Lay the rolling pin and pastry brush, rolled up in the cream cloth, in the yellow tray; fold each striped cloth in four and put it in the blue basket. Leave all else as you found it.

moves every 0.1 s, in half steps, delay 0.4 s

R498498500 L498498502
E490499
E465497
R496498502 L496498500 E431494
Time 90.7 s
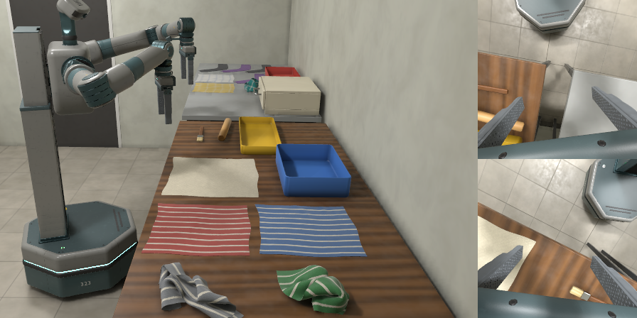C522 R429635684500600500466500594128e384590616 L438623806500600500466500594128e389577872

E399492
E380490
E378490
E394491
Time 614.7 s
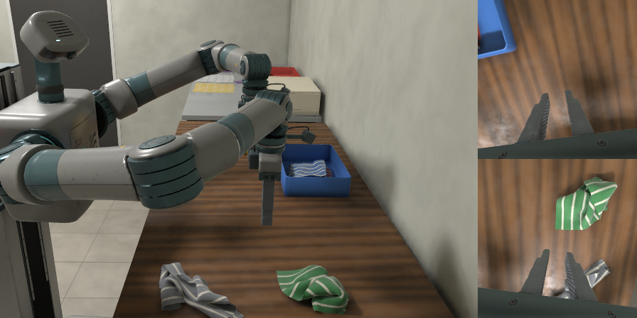C522 R518633476500600500495500400030e471572406 L512626553500600500495500400030e478565631

hold
hold
hold
R499502504500492500497 B500499500
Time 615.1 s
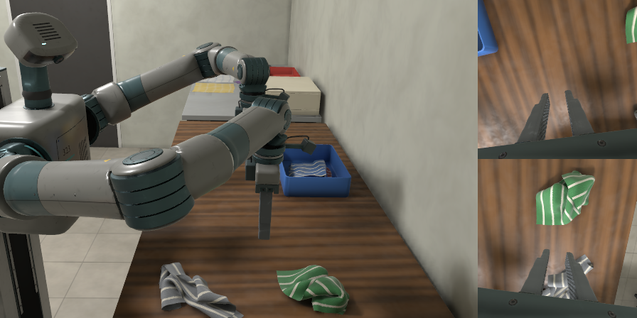C522 R516633464500600500495500400030e469572394 L510626542500600500495500400030e476565620

R501506504500482500500
R505512509500470500500
R509516514500462500500
R512518521500456500500
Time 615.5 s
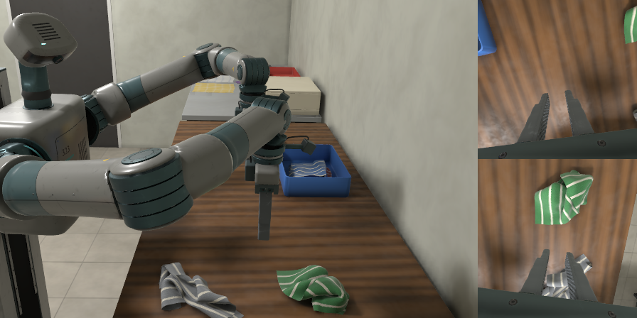C522 R517633465500600500496500400030e469572394 L510626543499600500495500400030e476565620

R512518521500454500500
R511518519500454500500
R512518517499454498500
R512518517499454498500
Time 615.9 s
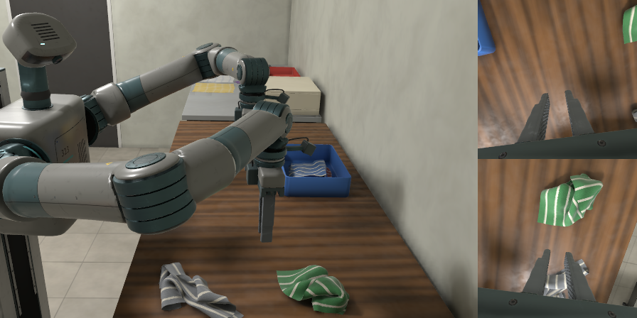C522 R518636466500600500515500401027e471574396 L510626542500600500495500400030e476565620

R511518519502454499500
R511518519502454499500
R511518519500454500500
R511520519500454500500
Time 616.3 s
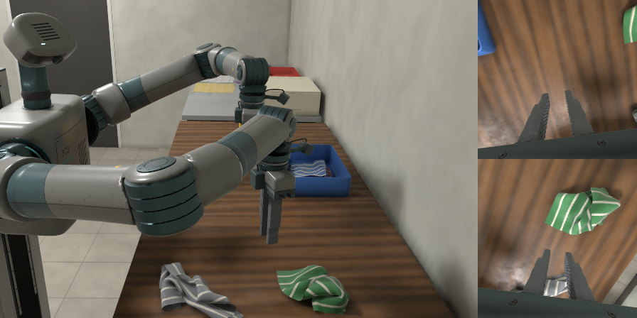C522 R520639469500600499541500409027e474577399 L510626542500600500495500400030e476565620

R511520519500452500500
R512522517500454500500
R512524517499454498500
R512530515499454498500
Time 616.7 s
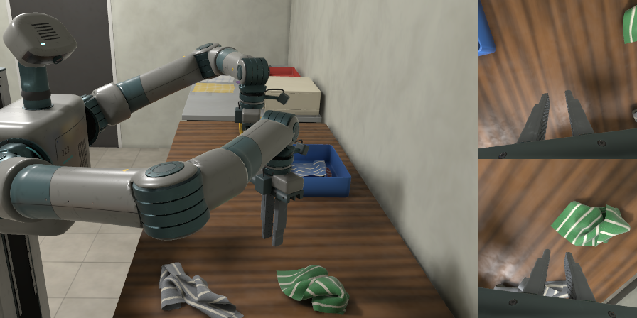C522 R523643473500600500563500423027e476580402 L510626542500600500495500400030e476565620

R512534515501454497500e513520519
R511538513501454497500
R511540513499454498500
R511542513499454498500
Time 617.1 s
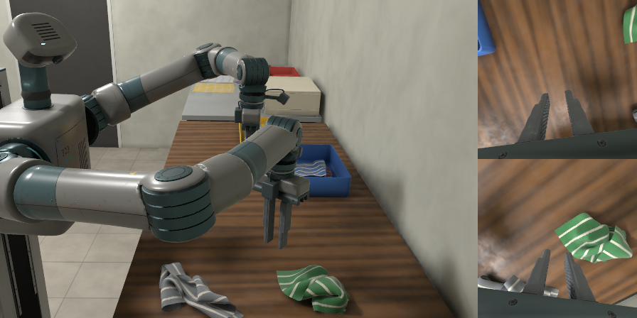C522 R525647475500600500581500442027e478583405 L510626542500600500495500400030e476565620

R512542515499454498500
R512542515499454498500
R511540513499454498500
R510534511501460497500
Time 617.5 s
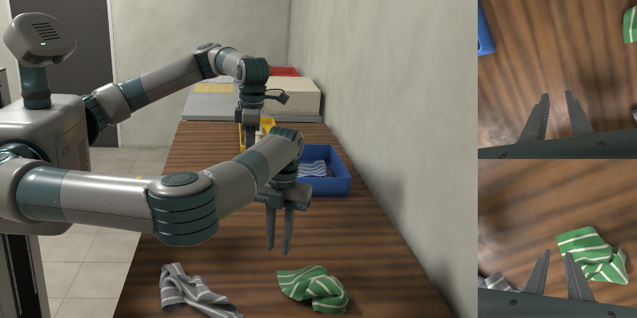C522 R527654478501600500594499466027e480587407 L510626542500600500495500400030e476565620

R509528507501468497500
R504518505501480497500
R501508502499490498500
hold
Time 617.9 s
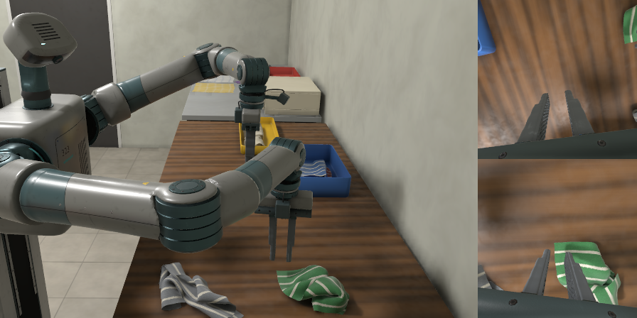C522 R529660480502600500600498491027e481591409 L510626542500600500495500400030e476565620

hold
hold
hold
R498498501
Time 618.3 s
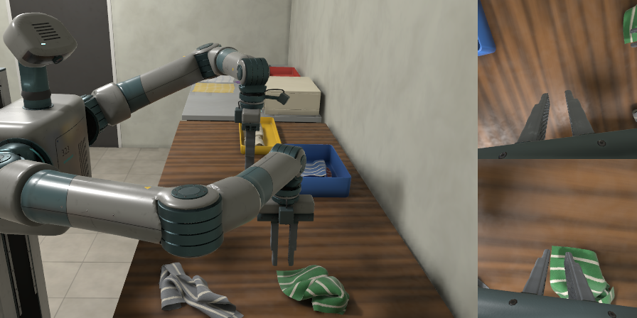C522 R530663481503600500600497500027e481593409 L510626542500600500495500400030e476565620

hold
R499498503
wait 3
R496512499500500500497
R494526500
R494534500
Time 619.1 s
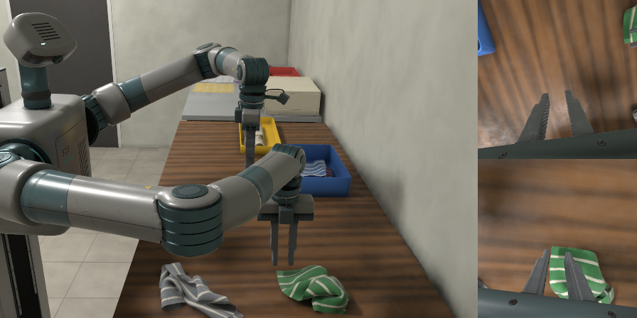C522 R530663481503600500600497500027e482593410 L510626542500600500495500400030e476565620

R496530499
R496522499
R497514499
R497508499
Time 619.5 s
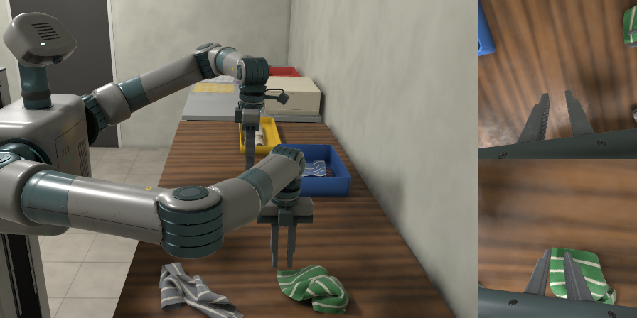C522 R530666481503600500600497500024e482595410 L510626542500600500495500400030e476565620

hold
hold
hold
hold
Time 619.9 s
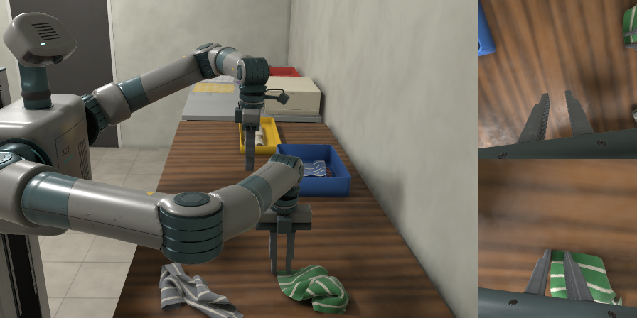C522 R530670481503600500600497500024e482596409 L510626542500600500495500400030e476565620

R498500501
R498504501
R498508501
R498510501
R497510499
hold
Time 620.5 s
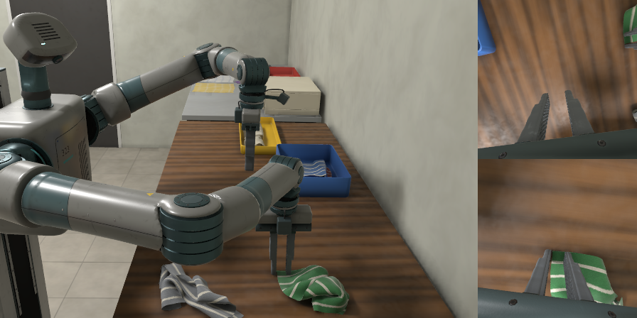C522 R530670481503600500600497500024e482597409 L510626542500600500495500400030e476565620

R497508499
hold
hold
hold
